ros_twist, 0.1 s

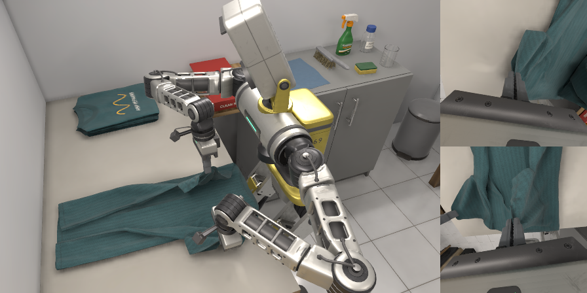R 261 8 950, -1 16 -99, 0 -99 -16, 3. L 287 224 881, 0 -26 -97, 0 -97 26, 3. Base. Camera 472 742 1748, -24 -69 -68, -94 33 -1

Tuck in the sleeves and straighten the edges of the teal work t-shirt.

right_twist: {linear: {x: -0.001, y: 0.139, z: -0.145}, angular: {x: 0.04, y: 0.02, z: 0.01}}
right_gripper: {position: 0.004}
left_twist: {linear: {x: 0.000, y: 0.000, z: 0.000}, angular: {x: 0.00, y: 0.00, z: 0.00}}
left_gripper: {position: 0.000}
cmd_vel: {linear: {x: 0.000, y: 0.000}, angular: {z: 0.00}}
